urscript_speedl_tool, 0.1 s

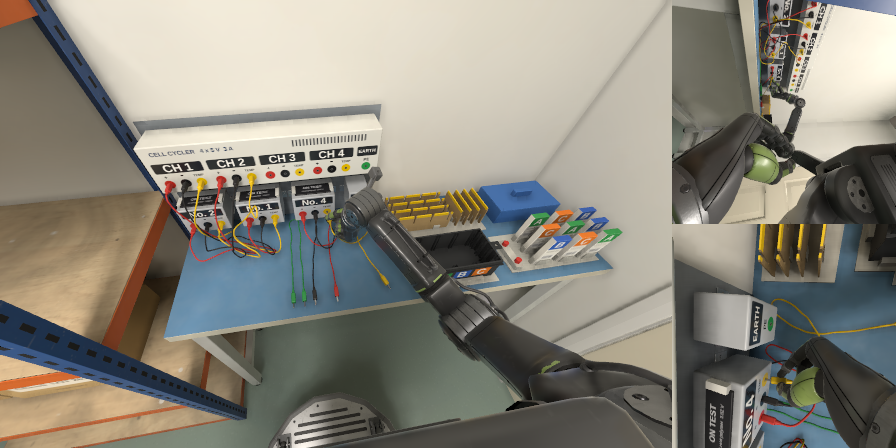R -14 539 498, -71 45 53, 58 81 8, 0, tips 10 38 123, 17 57 125, 6 45 63, -11 43 56, -22 42 51. L -218 564 -60, 75 -66 5, -7 -15 -99, 10, tips 15 -34 125, 21 -59 126, 4 -59 126, -13 -60 122, -28 -62 109. Base. Head -9 49. Camera 611, 0 75 66, 100 0 0

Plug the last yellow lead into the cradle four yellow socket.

speedl(in_tool([0.021, -0.016, 0.022, -0.28, -0.04, 0.33]), a=5) # right
rq_move(255) # right
set_thumb([0.014, 0.003, -0.003]) # right
set_index([0.000, 0.000, 0.000]) # right
set_middle([0.000, 0.000, 0.000]) # right
set_ring([0.000, 0.000, 0.000]) # right
set_little([0.000, 0.000, 0.000]) # right
speedl(in_tool([-0.001, 0.008, -0.001, 0.00, 0.00, 0.00]), a=5) # left
rq_move(229) # left
set_thumb([0.000, 0.000, 0.000]) # left
set_index([0.000, 0.000, 0.000]) # left
set_middle([0.000, 0.000, 0.000]) # left
set_ring([0.000, 0.000, 0.000]) # left
set_little([0.000, 0.000, 0.000]) # left
set_base([0.000, 0.000, 0.00])
set_head([0.00, 0.00])
